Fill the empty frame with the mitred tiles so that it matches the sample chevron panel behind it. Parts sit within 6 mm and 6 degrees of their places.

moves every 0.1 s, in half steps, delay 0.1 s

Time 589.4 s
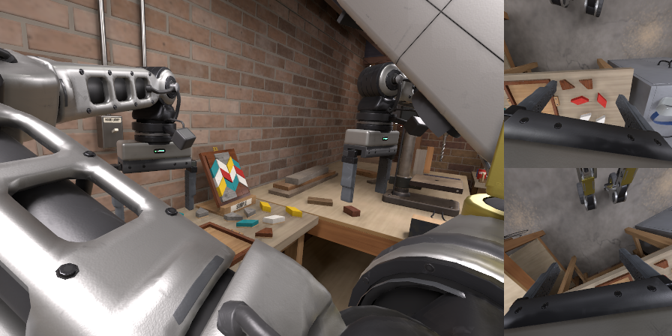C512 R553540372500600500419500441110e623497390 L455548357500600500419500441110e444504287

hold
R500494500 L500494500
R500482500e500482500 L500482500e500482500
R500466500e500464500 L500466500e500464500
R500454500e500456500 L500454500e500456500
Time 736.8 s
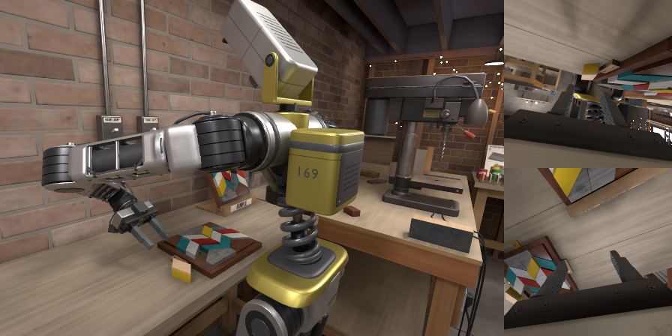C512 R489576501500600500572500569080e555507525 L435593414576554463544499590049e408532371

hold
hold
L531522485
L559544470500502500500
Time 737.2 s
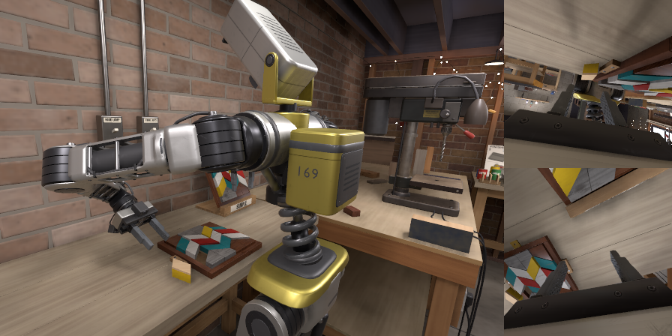C512 R489577502500600499572501569080e555507525 L435593414576554464544499590049e408532371

L565548465
L557540472
L543530480
L527520487
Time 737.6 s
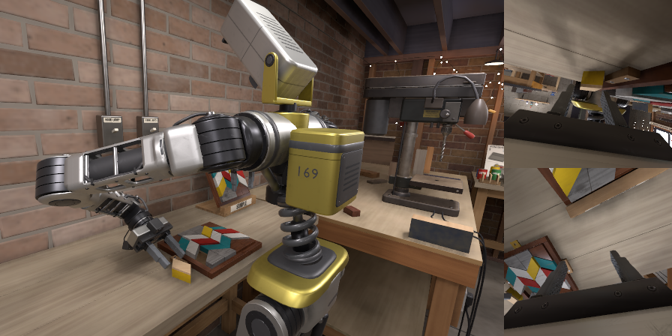C512 R489577502500600499572501569080e555507525 L450603407575554463545499589049e409537365

L518514491
L514508493
L508506496
L504504498498500500477
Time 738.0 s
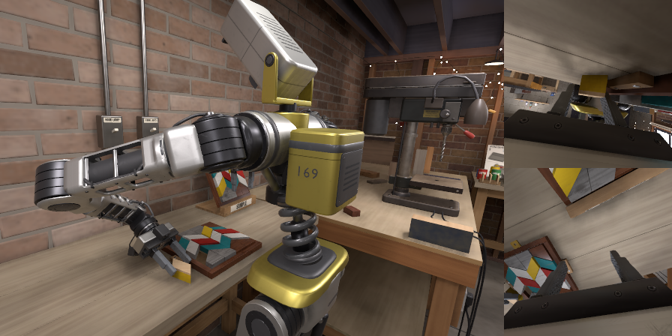C512 R489577502500600499572501569080e555507525 L453606405575554463545499589049e409538364

hold
L500500500500500500500
hold
L500498500
L500490500500500500492
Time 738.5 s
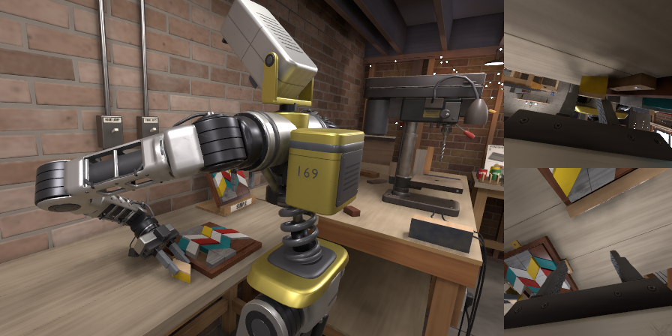C512 R489577502500600499572500569080e555507525 L453606405575554462545500589033e409538364

L500478500
L500452500
L500428500
L500420500
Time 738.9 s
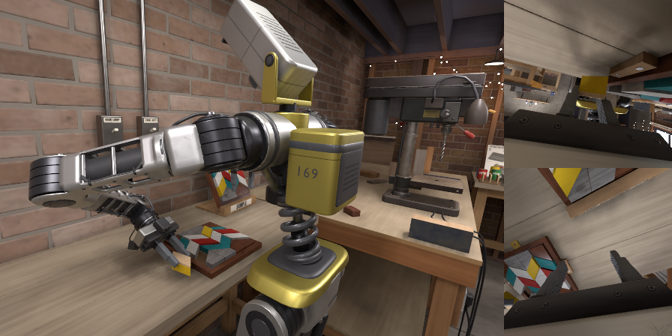C512 R489577502500600499572501569080e555507525 L453596405575554463545500590033e408534361

L498426500500502502500
L486454501509512514500
L472486501515524525500
L466500503519530531500e494466512
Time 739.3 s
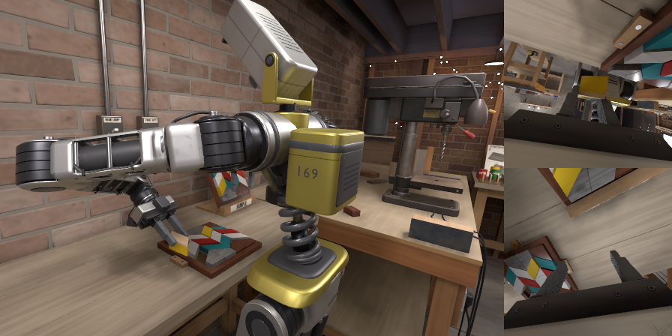C512 R489577502500600499572500569080e555507525 L451586405568562461550499587033e407528359

L464502505523532533500
L462500506527532533500
L462500508529532531500
L462500510529532529500
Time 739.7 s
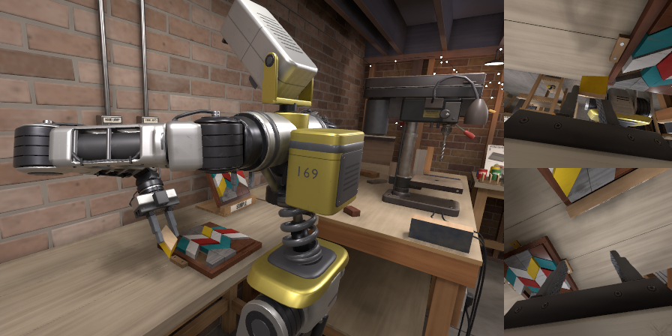C512 R489577502500600499572500569080e555507525 L443586406541583461570500572033e406521360

L462498510531532527500
L464498511533532525500
L464498511535532523500
L465498513537532521500
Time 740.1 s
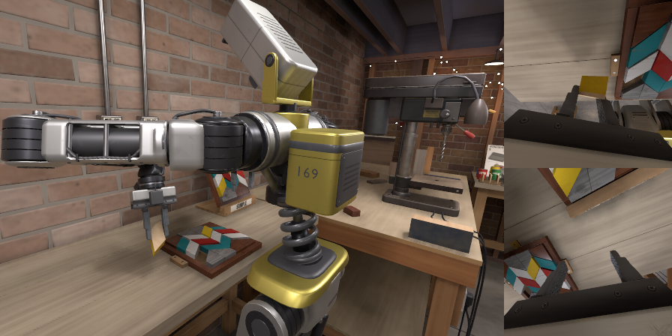C512 R489577502500600499572501569080e555507525 L434585409512597480587500549033e407517353

L467496515537532517500
L469496515539532514500
L469496515539532514500
L471496513540532510500
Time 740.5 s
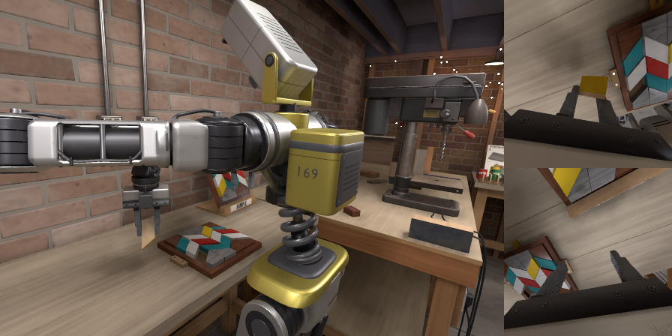C512 R489577502500600499572501569080e555507525 L426585412498600508596500526033e410517340

L473496515540532508500
L473496515540532504500
L475494515542532502500
L475494515542528500500
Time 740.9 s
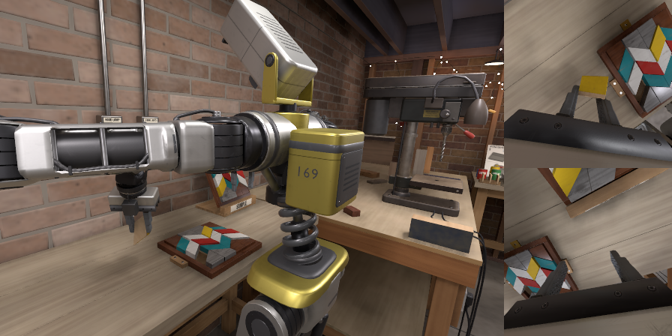C512 R489577502500600499572501569080e555507525 L421584415499594535600499505033e415518328

L477494515542522498500
L475492515542514498500
L473490513542504498500
L474492513542500496500
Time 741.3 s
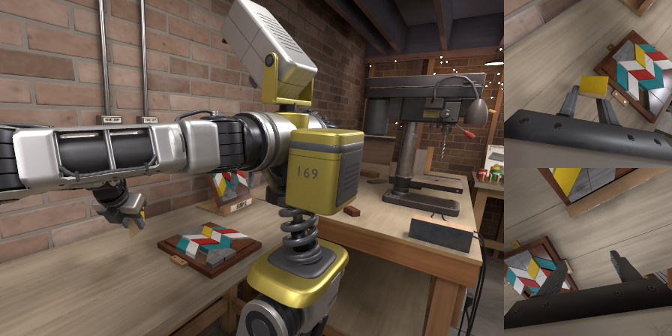C512 R489577502500600499572501569080e555507525 L415582419506576565600500491033e424519315

L474492513542500496500
L474492511538500496500
L478492509532500499500
L482494507528500499500
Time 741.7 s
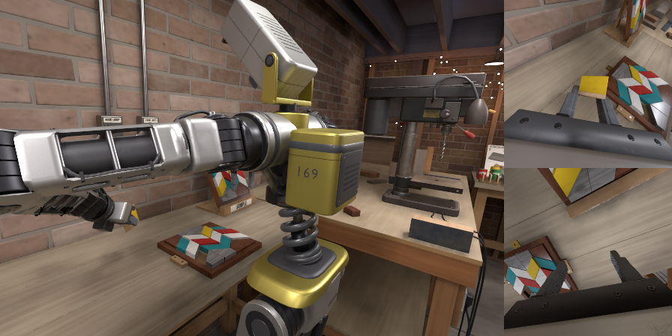C512 R489577502500600499572501569080e555507525 L410580421508554584600500491033e426521313

L482494507528500499500
L482492507526500499500
L488494506520500499500
L494496504512500500500
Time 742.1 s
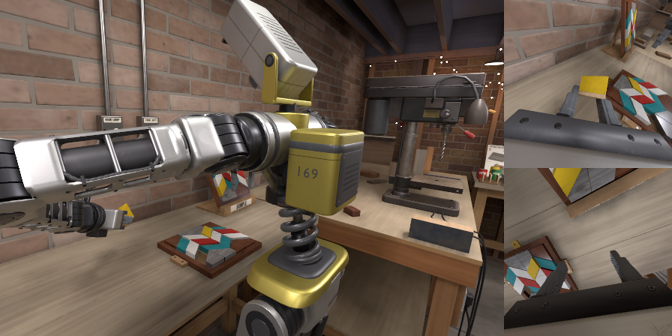C512 R489577502500600499572501569080e555507525 L406580422508540591600500491033e426523313

L498496502
hold
hold
Re496492500 L500504500
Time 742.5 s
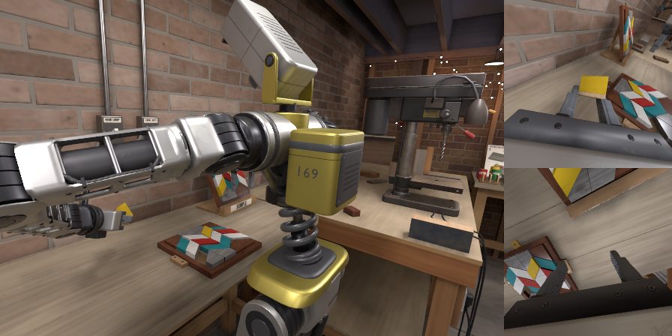C512 R489577502500600499572501569080e555507525 L406579423508536593600500491033e426524314

L500530500
L500560500500502500500
L500576502
L500574500
